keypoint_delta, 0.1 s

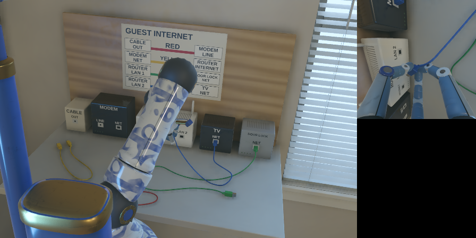R 7 749 1260, 24 85 48, -63 51 -59, 7, tips 0 -15 146, 8 7 144, -3 7 143. Base. Camera 848, 2 47 88, 100 -4 0

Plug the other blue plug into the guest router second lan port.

R482513491559454515551483506t500526484i475483479m522481479 B500500500
